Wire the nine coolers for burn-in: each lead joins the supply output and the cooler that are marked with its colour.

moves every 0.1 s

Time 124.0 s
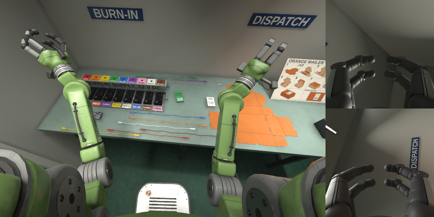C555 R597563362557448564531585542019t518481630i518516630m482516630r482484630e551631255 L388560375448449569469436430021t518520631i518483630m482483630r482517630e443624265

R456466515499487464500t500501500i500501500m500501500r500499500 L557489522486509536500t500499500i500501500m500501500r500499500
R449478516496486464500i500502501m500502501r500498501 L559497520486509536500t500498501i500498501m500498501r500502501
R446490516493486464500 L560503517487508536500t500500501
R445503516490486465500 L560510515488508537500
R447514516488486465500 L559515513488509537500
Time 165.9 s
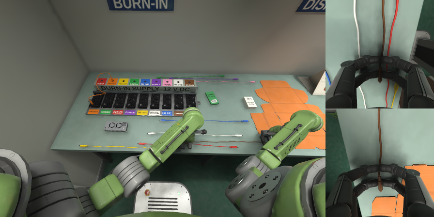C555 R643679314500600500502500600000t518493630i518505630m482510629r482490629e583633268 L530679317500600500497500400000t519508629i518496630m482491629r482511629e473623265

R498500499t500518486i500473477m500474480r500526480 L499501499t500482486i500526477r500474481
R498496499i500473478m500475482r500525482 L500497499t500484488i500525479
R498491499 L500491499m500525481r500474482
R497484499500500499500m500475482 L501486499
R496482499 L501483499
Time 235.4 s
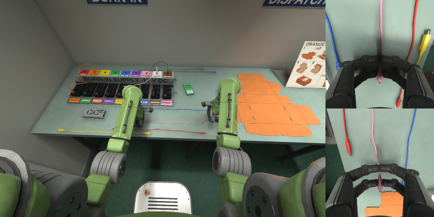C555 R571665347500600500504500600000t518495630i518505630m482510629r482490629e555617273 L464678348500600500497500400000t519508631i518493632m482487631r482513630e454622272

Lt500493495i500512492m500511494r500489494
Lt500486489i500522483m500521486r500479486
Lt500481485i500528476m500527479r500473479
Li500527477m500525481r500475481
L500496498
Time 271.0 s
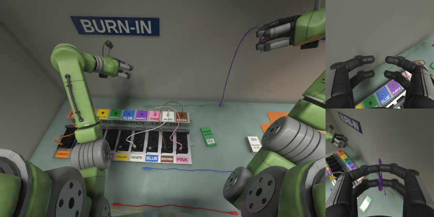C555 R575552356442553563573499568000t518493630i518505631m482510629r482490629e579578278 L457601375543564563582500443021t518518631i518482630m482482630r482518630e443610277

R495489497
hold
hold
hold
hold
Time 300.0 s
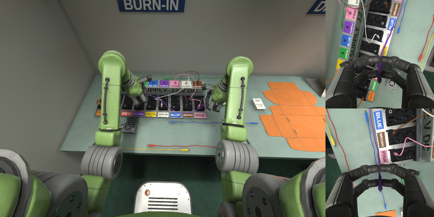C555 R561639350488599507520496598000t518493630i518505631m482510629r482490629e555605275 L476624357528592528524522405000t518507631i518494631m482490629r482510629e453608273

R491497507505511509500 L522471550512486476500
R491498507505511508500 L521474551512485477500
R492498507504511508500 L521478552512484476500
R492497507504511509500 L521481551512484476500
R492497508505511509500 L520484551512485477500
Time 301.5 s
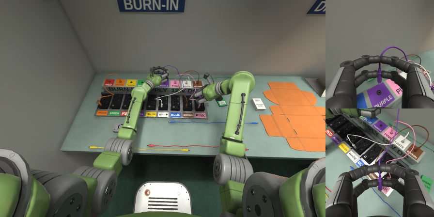C555 R547636365461580546575498566000t518493630i518505631m482510629r482490629e555617267 L502640417553504585585500447000t518507631i518494631m482490629r482510629e457631288

R496499503503506505500 L503533506
R497499502502504503500 L504520507
R498499501501502502500 L503511504
L502505501
hold
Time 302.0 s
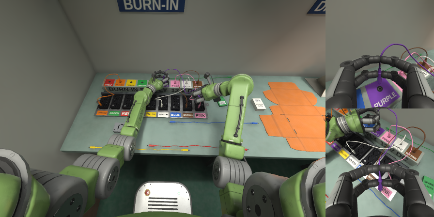C555 R545636366460577550578500562000t518493630i518505631m482510629r482490629e554618265 L503648420552502585585500448000t518507631i518494631m482490629r482510629e458632292

hold
hold
L500499499
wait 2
L501504499501500501500
L502508499502500502500
L501508499
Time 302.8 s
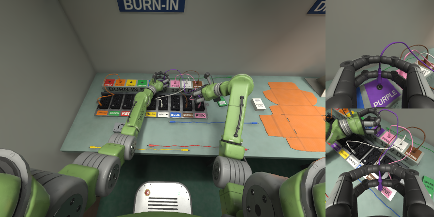C555 R545636366460577550578500562000t518493630i518505631m482510629r482490629e554618265 L504651421552502585585502448000t518507631i518494631m482490629r482510629e458632293

L500506499
L500505499
L500505498
L499505498
L499508498m500527480r500473480e500494504
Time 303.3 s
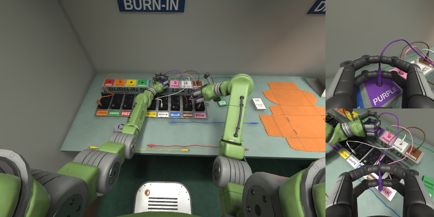C555 R545636366460577550578500562000t518493630i518505631m482510629r482490629e554618265 L504653421552502585585502448000t518507631i518494631m482490629r482510629e459631294

L499510498
L499510497
L499510497
hold
hold
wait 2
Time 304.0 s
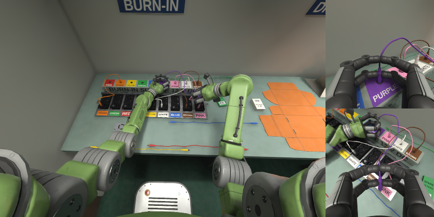C555 R545636366460577550578500562000t518493630i518505631m482510629r482490629e554618266 L504656421552501585585503448000t518507631i518494631m482490629r482510629e459631296

R492500500502500501500 L499513497
R482501501503499503500 L499520496
R472502502505498505500 L498522495
R464504504506497507500
R461505505507497508500 L499511498
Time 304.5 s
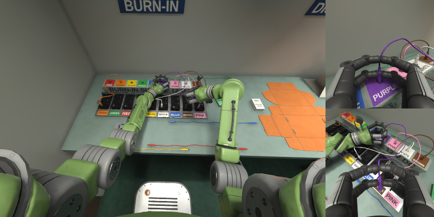C555 R534637368454570554577501564000t518493630i518505631m482510629r482490629e552622264 L504656422552500585585503448000t518506631i518494631m482490629r482510629e459629299

R460504505507497508500 L499500500m500526480r500474480
R460504504507497508500 L499498500t500488490i500520484m500519487r500481487
R461502502508497507500 L498497498t500501497i500503495m500504497r500495497
R461502500508496507500 L493488489500500500500t500510500i500489500m500493501r500507501
R461502499508496508500 L486476482499500500500t501511500i500487500m500491501r500508501
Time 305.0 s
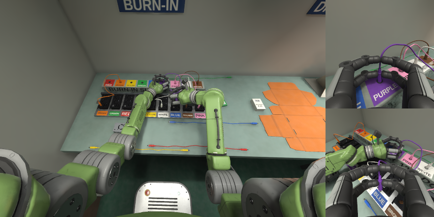C555 R514638368443557559573502568000t518493630i518505631m482510629r482490629e549627257 L503655420552503585585502447000t518508630i518494630m482490630r482511630e458633291

R463502499507497508500 L483460485498500501500t501511501i500486501m500490501r500509501
R466502499507498507500 L483454491495500502500t500504501i500493501m500495501r500505501e493499489
R467502501507497506500 L485448495493500503500i500498500m500499500r500501500e494494497
R464503502507497507500e496510502 L486444496490500504500t500499500e497494501
R462503502507497508500 L487441495489500505500i500501500
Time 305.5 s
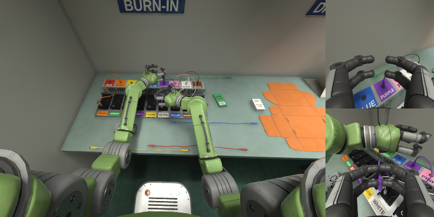C555 R492640370432539562568502573000t518493630i518505631m482510629r482490629e547631256 L494629414552514584585501447021t518519631i518481631m482481631r482518631e454633286

R461504501507497508500 L486439493488500507500
R461502501508497508500 L479443491488500507500
R460503500508497507500 L467453488488500507500
R461504501508497507500e495505505 L455469487488501507500e483468512
R461506501508496508500e490507512 L446485486489502506500
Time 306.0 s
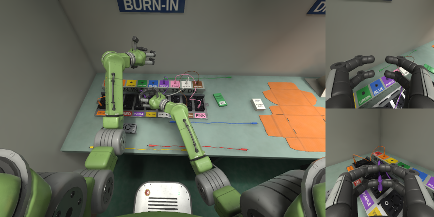C555 R470642371425520563564501577000t518493630i518505631m482510629r482490629e543635259 L479604409548539579585500447020t519518631i518482630m482482630r482518631e449619294

R466513501508497509500 L442495486490502506500
R477526501508498510500 L440498486490502506500
R487527503507499508500 L448496487492502505500
R492522504 L462498490494501504500
R494514504501500501500 L476498493496501503500
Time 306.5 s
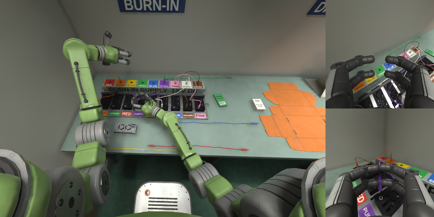C555 R458652372421503561561500579000t518493630i518505631m482510629r482490629e539641264 L450602402546554570584500445020t519518631i518482630m482482630r482518631e438611296

R497507502t501518486 L487498495497501502500
R499503501 L495499497
hold
Rm500474480 L500500499
hold
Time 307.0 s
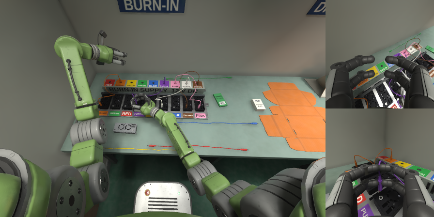C555 R457654373421502561561500579000t518493631i518505631m482510629r482490629e538641266 L446602401546557568583500444020t519518631i518482630m482482630r482518631e435609297

Rt500519485 L501499499
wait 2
Ri500471474
hold
L502499498
R502499499
L502498499
hold
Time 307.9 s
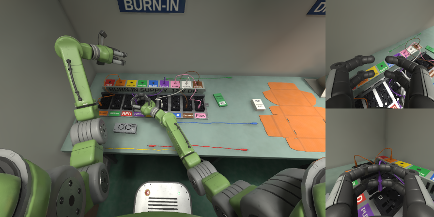C555 R457654373421502561561500579000t518493630i518505632m482510629r482490629e538641265 L446602401546557568583500444020t519518631i518482630m482482630r482518631e435609297

L501499499
hold
R501503499
R501508499499500501500
R501509499
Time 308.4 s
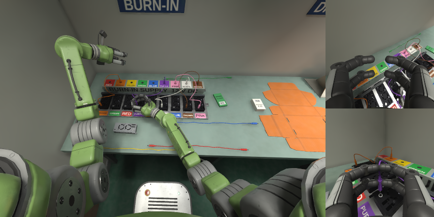C555 R457657373421502561561501579000t518493630i518505632m482510629r482490629e538641266 L446602401546557568583500444020t519518631i518482630m482482630r482518631e435609297

R501507499
R501506499
R501504499
R501505498
R501507498
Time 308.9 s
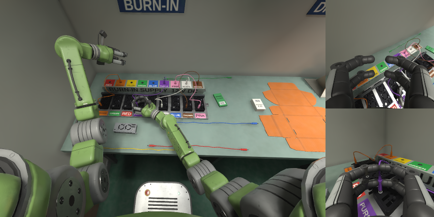C555 R457660373421502561561501579000t518493630i518505632m482510629r482490629e538641266 L446602401546557568583500444020t519518631i518482630m482482630r482518631e435609297

R501509498
R502510498
R502509498
hold
R501508498
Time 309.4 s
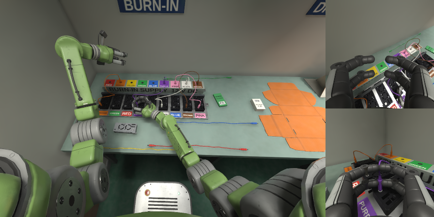C555 R457661374421501561561501579000t518493630i518505632m482510629r482490629e538641268 L446602402546557568583500444020t519518631i518482630m482482630r482518631e435609298

hold
hold
R502510497
R502513497
R501511498
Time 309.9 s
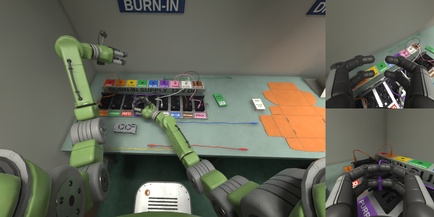C555 R457662374421501561561501579000t518493630i518505632m482510629r482490629e538642268 L446602402546557568583500444020t519518631i518482630m482482630r482518631e435609298

R502514497
R502516497
R502518497
R502518497
hold
hold
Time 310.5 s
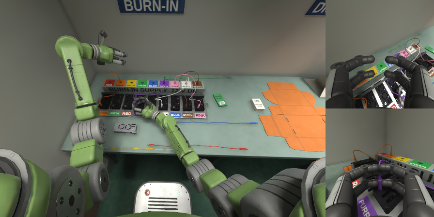C555 R457662375421500561561500579000t518493630i518505632m482510629r482490629e537642269 L446601402546557568583500444020t519518631i518482630m482482630r482518631e435609299

R501509498r500527480 L504502498500503502500t500495500i500505500m500505500r500495500
R501501500m500475481r500526480 L509504494501508505500
R501499500t500512490i500479483m500481487r500519487 L516505488502513507500i500505500m500505500r500495500
R502497499500500500500t500499497i500497494m500496497r500505497 L521506483503517509500t500497500i500504500m500505500r500495500
R509489493499499498500t500490500i500511499m500507501r500493501 L523506480504519511500t500497500i500503500r500497500
